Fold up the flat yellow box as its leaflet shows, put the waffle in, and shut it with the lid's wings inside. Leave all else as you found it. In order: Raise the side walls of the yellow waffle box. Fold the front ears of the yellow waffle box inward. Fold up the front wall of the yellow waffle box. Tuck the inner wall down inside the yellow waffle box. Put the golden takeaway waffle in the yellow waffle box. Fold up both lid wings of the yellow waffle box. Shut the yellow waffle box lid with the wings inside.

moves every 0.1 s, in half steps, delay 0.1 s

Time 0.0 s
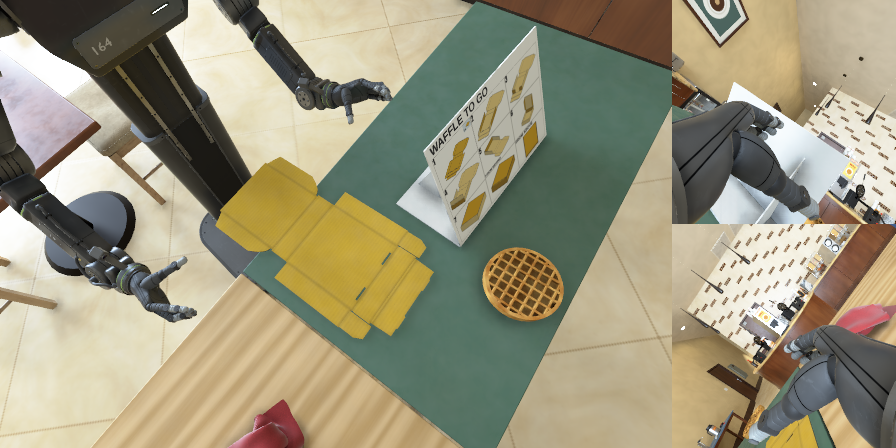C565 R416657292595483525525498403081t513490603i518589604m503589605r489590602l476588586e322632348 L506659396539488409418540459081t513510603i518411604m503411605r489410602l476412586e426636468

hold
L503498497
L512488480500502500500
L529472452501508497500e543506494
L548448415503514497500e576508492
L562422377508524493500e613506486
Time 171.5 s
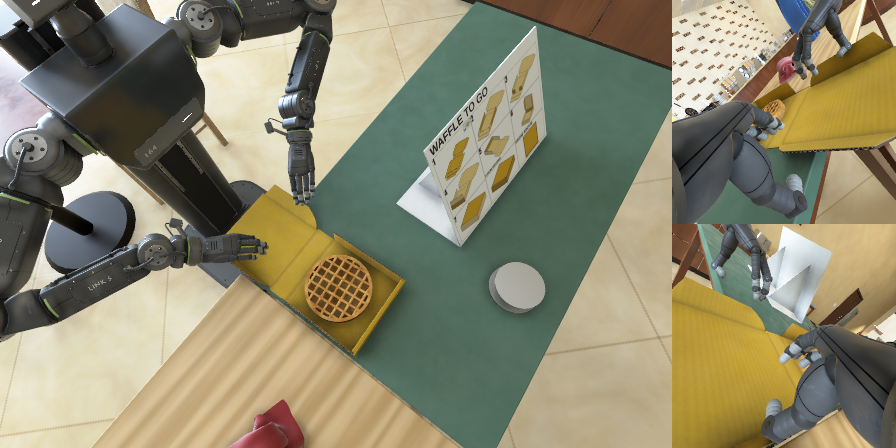C565 R430695323533594510592466519058t512510591i517570605m503589605r490583602l480566588e333642274 L460696364498594466497534594067t513490591i517412605m504410605r490410602l476412586e475650471

R463506461490472513500e478440498 L472542468522510491500
R469530469488474509500e489462498 L476540471521498494500
R480548482488484507500e506492498 L482532475520490496500
R497560499490498508500 L484520476519484499500
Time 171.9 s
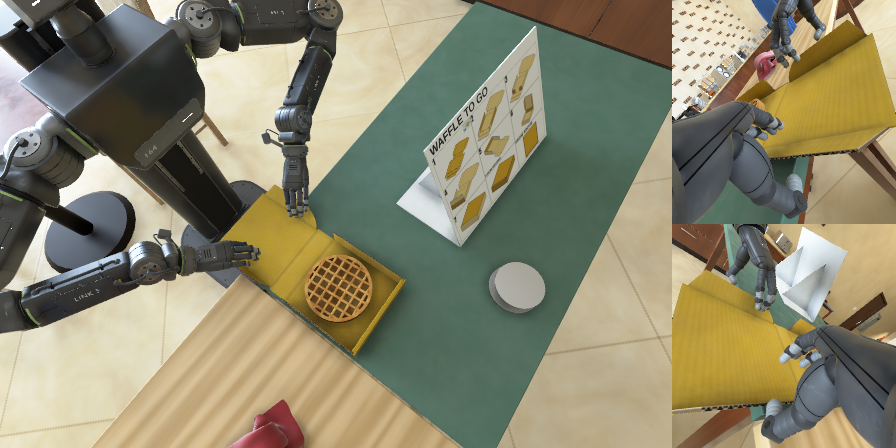C565 R426696318525596509591473531058t512509591i517570605m503589605r490583602l480566588e331636274 L457702359500597476504524597067t513490591i517412605m504410605r490410602l476412586e478654464

R508560510495510508500 L489510478517480500500
R518546519497522508500 L492502486513484499500
R521528522498528505500
R518512519498526505500 L497496497509496501500
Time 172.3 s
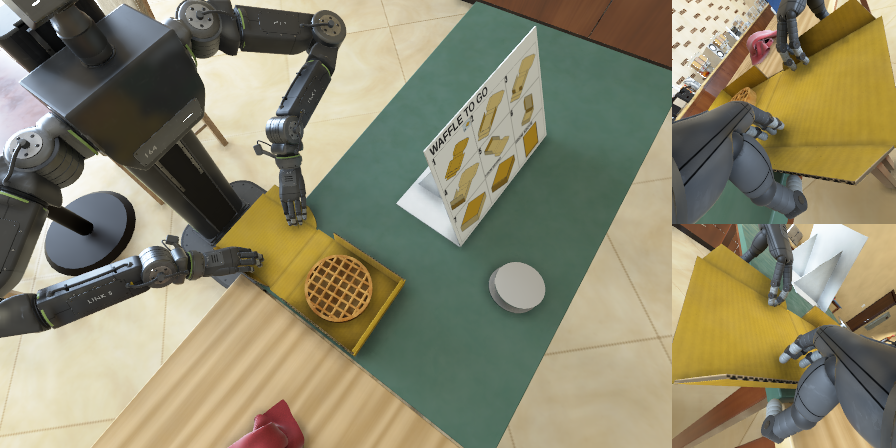C565 R426705318521598505593479530058t512509591i517570605m503589605r490583602l480566588e335640274 L455705356502599486495514599067t513490591i517412605m504410605r490410602l476412586e479658455

R514514514497518510500i500499501 L496496495514500503500e514486469
R509514507498510511500i501498501 L496492491523502504500
Ri502499501 L492488486528502506500
L489484483530500505500
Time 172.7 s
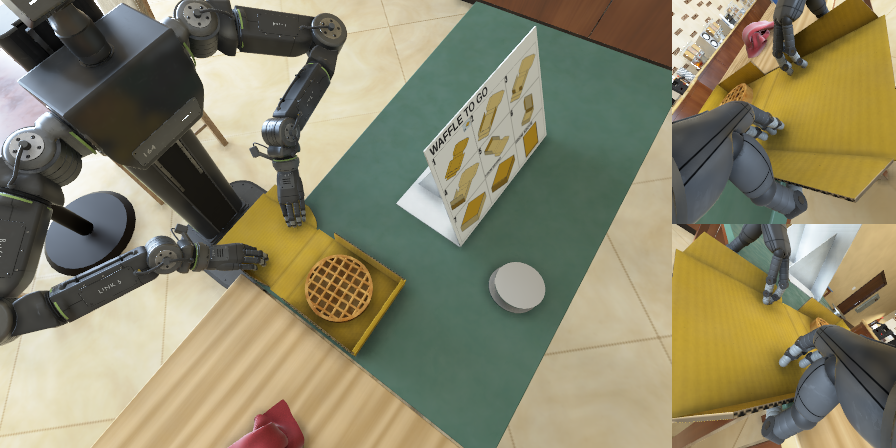C565 R428705320519598502596481520056t512509591i516565604m503589605r490583602l480566588e338644274 L454704355501600493493507600067t513491591i517412605m504410605r490410602l476412586e481657451

Ri502502501 L486484480528496506500m499501500
Ri502503501 L486486480510490505500m499501501
Ri502504501 L489486483490482506500
L492486486474478504500m500500501
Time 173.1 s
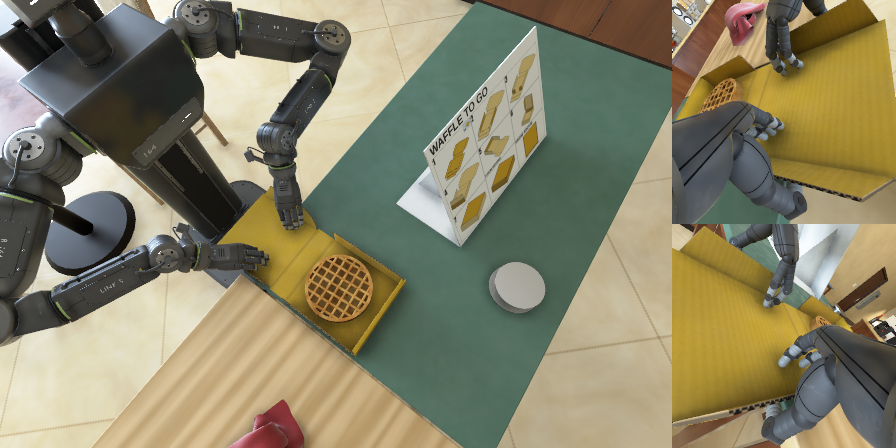C565 R428705320518598502597482519056t512509591i517564603m503589605r490583602l480566588e339644274 L452702353498600507492493599067t512491591i517412605m503411605r490410602l476412586e483655442

L496486489465474503500
L496488491462474502500m501499500
L497490493461476500500
L495490493461478498500
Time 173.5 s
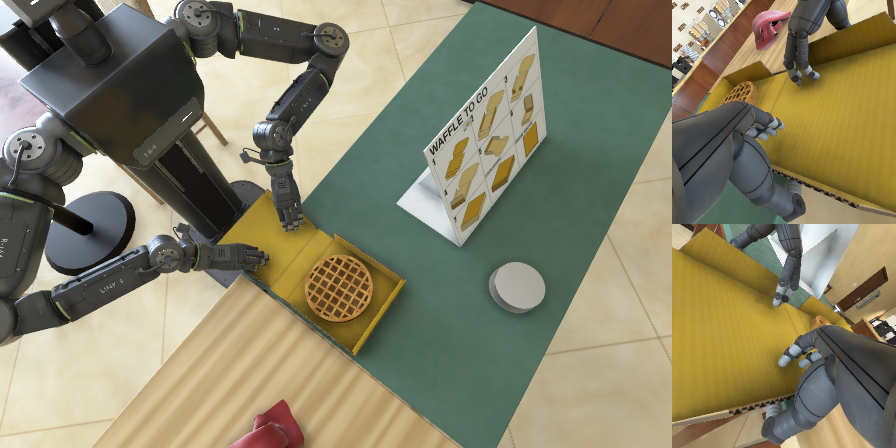C565 R428705320518598501597482519056t512509591i517564603m503589605r490583602l480566588e339644274 L451701351497600491479508597068t511492591i517412605m503411606r490410602l476412586e481659445

L495492493461478498500
L495492493460478496500
L495494491460476496500
L494500490464474497500
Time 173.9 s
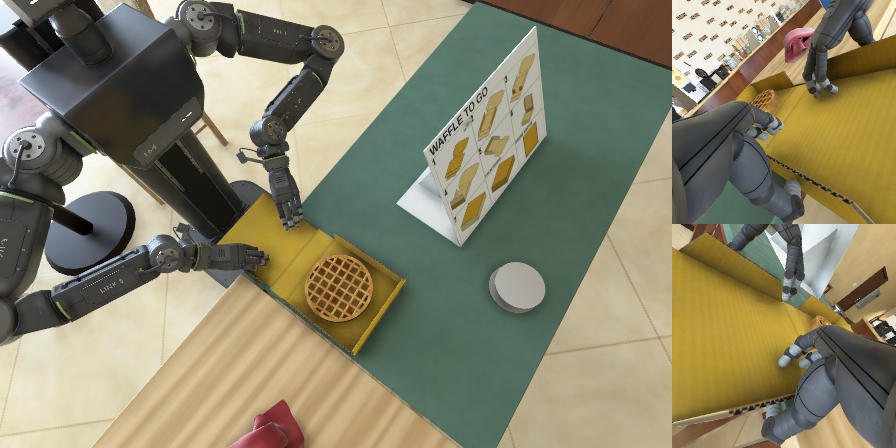C565 R428705320518598501597482519056t512509591i517564603m503589605r490583602l480566588e339644274 L451699349500596471468528591069t510493591i517412605m504410606r490410602l476412586e477665451

L491506488471472496500
L491510488477470496500
L490512487479472495500
L494510490485478495500
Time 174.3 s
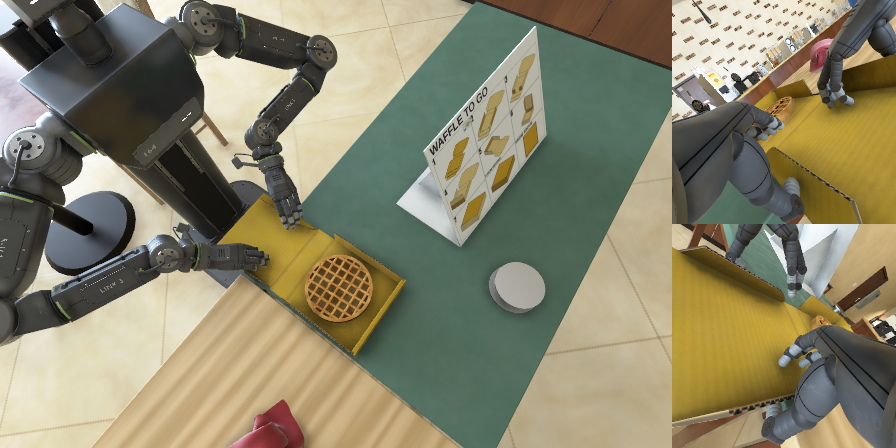C565 R428705320518598501597482519056t512509591i517564603m503589605r490583602l480566588e339644274 L450699347508589455456544578067t509491591i517412605m504410606r490410602l476412586e470676453

L495506493490488497500
L500500500500504500500e507492502
L503496507507518502500e524466512
L506494510512528504500e534448517
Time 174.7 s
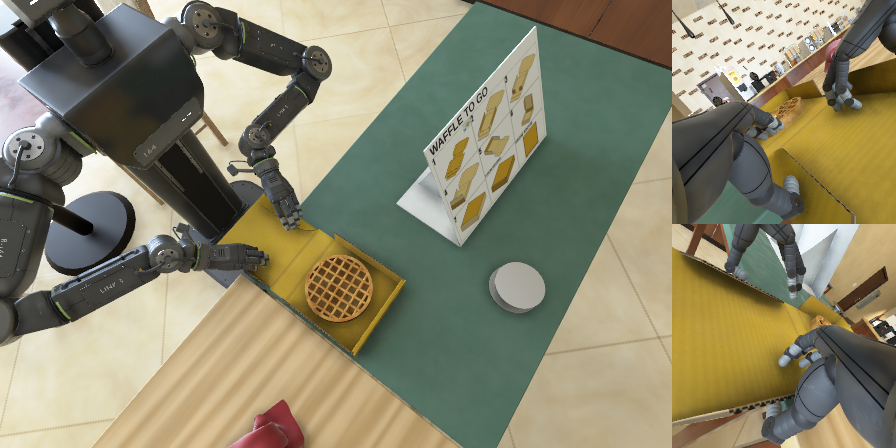C565 R428705320518598501597482519056t512509591i517565603m503589605r490583602l480566588e339644274 L450700346512587452453547574066t510490591i517412605m504410606r490410602l476412586e469677453

L507492512515530505500e535442519
L507492512515532505500e535438519
L510490515514532503500
L515486522512534498500
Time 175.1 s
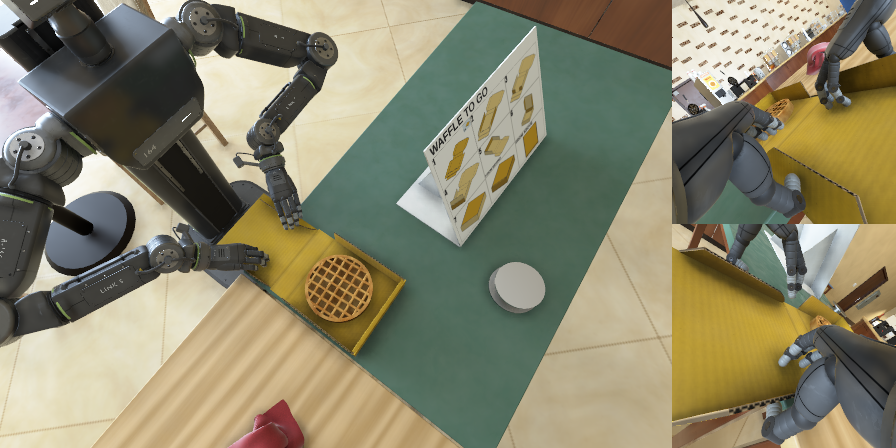C565 R428705320518598502597482519056t512509591i517565603m503589605r490583602l480566588e339644274 L450699348503591458465540585065t512489591i517412605m504410606r490410602l476412586e475668455

L519484533510536492500
L522482541508536488500
L523480543506534487500
L519484531505526490500
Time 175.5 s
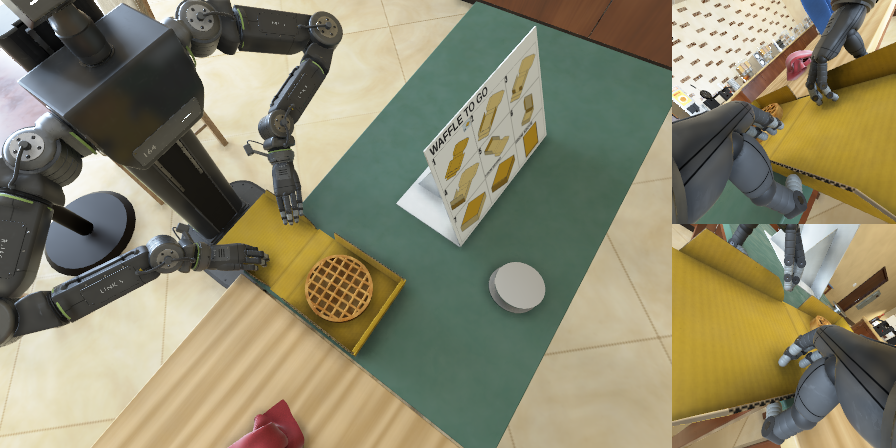C565 R428705320518598502597482519056t512509591i517565603m503589605r490583602l480566588e339644274 L453697353499593464484536592066t513490591i517412605m504410606r490410602l476412586e478656462

hold
hold
hold
hold
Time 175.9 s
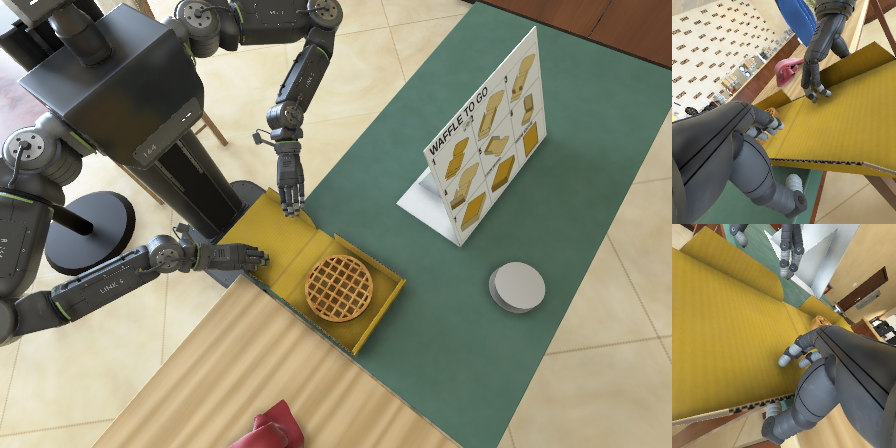C565 R428705320518598502597482519056t512509591i517565603m503589605r490583602l480566588e339644274 L455695356499594465493535593067t513490591i517412605m504410606r490410602l476412586e478653464

hold
hold
hold
L503502501
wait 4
L528472495494496507500
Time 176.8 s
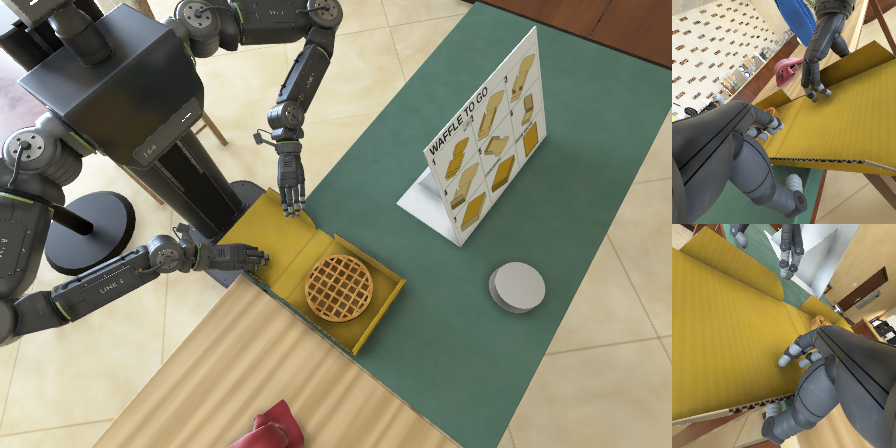C565 R428705320518598502597482519056t512509591i517565603m503589605r490583602l480566588e339644274 L455695356499594465493535593067t513490591i517412605m504410606r490410602l476412586e478653464

L555446487491494514500
L585434469488492520500
L597442451487490522500
L604454436485490523500
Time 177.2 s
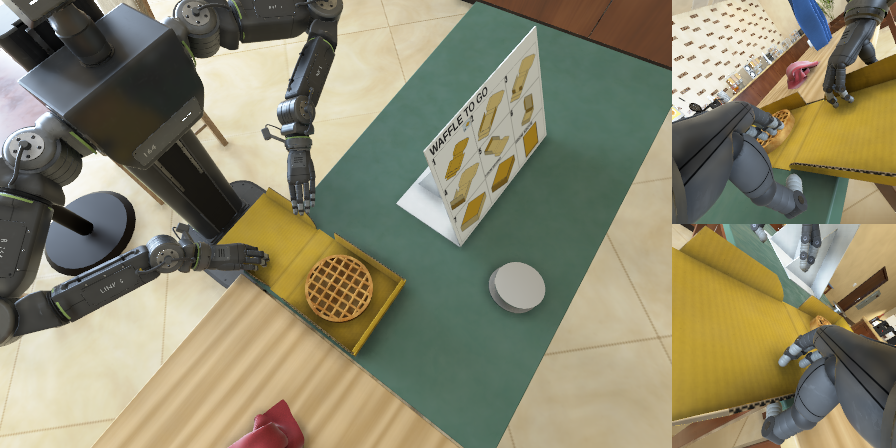C565 R428705320518598501597482519056t512509591i517565603m503589605r490583602l480566588e339644274 L463688353494592461488538592067t513490591i517412605m504410606r490410602l476412586e479648465

L605464427483490524500e526470447
L605472423483490524500
L604480419485490523500
R496514501499494498500 L602486415485488521500e525474415
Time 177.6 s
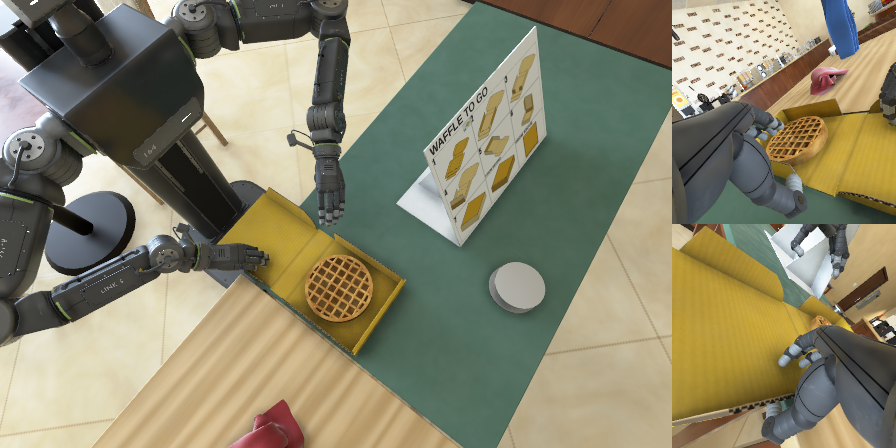C565 R428705320518598502597482519056t512509591i517565603m503589605r490583602l480566588e339644274 L481682340482586453477543587067t513490591i517412605m504410606r490410602l476412586e484642454

R492512497501490491500 L603490413485488521500e516508414
R489510494502484484500 L603496411485488521500e503554415
R484506493504482481500i500500501 L599498408485488521500
R476506505505480481500 L595508407485488521500
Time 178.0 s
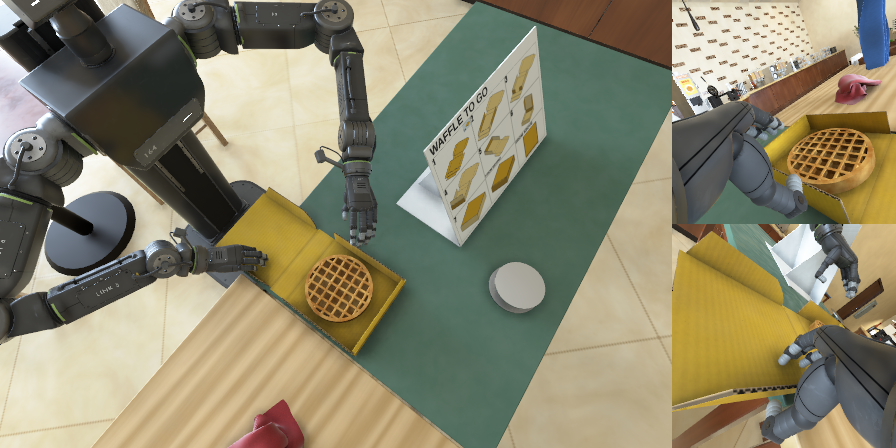C565 R428705319524597504594476523057t512509591i518567604m503589605r490583602l480566588e336644274 L495681327476581446468546583067t513490591i517412605m504410606r490410602l476412586e486643444

R466508518507476480500i498498501 L588514406485488521500
R457508527511474479500 L578528403485490523500
R452508532513472478500 L565542408485490523500
R450508532513472478500i501500501 L540552433489492517500
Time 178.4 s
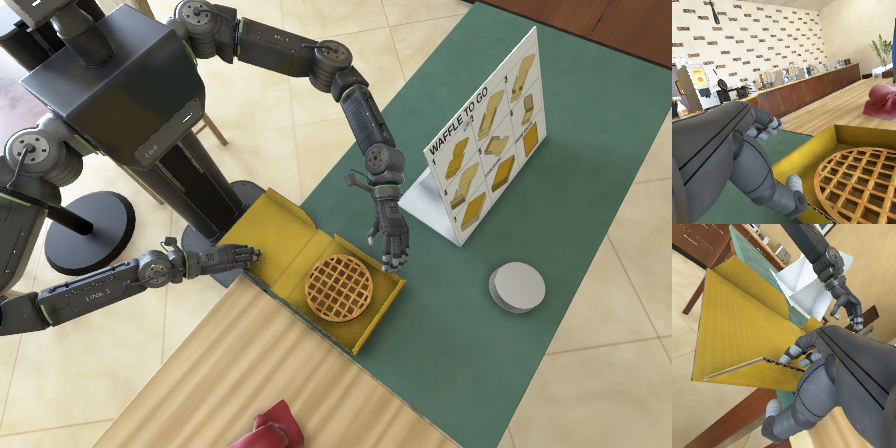C565 R423706321534593512587464533057t512509591i516568605m503589605r490583602l480566588e329644276 L510682312470573439458548577067t513490591i517412605m504410606r490410602l476412586e483656427

R450508532513472478500i502502501 L518554463
R451508534513470478500i502504500 L505546490
R456508536514472480500i502506500 L501536504
R474506534509480486500 L500522506
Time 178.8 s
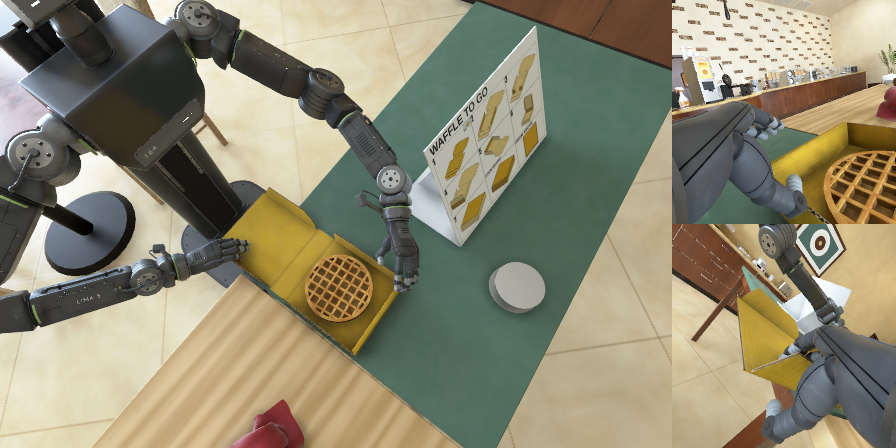C565 R415707327544586525574450544059t512509591i518572606m503589605r490583602l480566588e320645279 L514690305467569435453548574067t513490591i517412605m504410606r490410602l476412586e477664412

R494504534i500503500
R511502534503496497500i499501500
R519502533
R523500532
